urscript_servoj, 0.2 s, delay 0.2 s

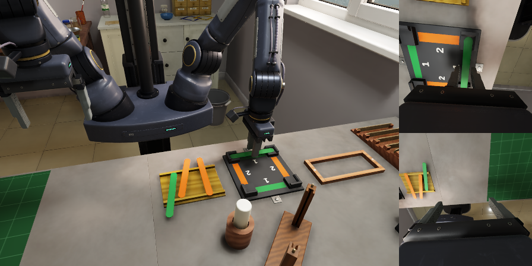R joints -3 10 14 98 -22 79 23, 402 -194 265, 0 0 -100, 0 -100 0, 110. L joints 22 22 8 123 -39 37 -72, 359 294 38, 0 0 -100, -100 1 0, 26. Torso joints 482. Base. Camera 874 -11 547, -77 19 -61, 24 97 1
servoj([-0.0569, 0.1697, 0.2451, 1.7170, -0.3814, 1.3828, 0.3963]) # right
rq_move(0) # right
servoj([0.3793, 0.3852, 0.1450, 2.1430, -0.6873, 0.6423, -1.2646]) # left
rq_move(195) # left
set_torso([0.482])
set_base([0.000, 0.000, 0.0000])

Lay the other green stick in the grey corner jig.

servoj([0.1615, 0.4119, 0.1457, 2.0852, -0.6253, 0.7378, -0.8389]) # left
set_base([0.000, 0.000, 0.0001])
